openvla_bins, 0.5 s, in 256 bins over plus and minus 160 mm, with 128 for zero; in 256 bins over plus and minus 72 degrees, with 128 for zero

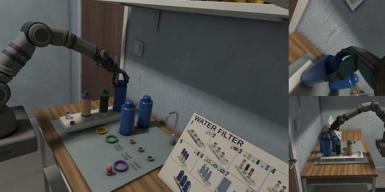R -139 -71 1135, 2 89 45, 81 -28 52, 60, tips 14 -1 104, 20 71 105, 5 72 106. Base. Camera 608, 12 -91 -39

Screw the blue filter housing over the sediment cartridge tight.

129 127 127 126 59 91 126 129 135 129 128 124 128 128 124 127 128 128 128
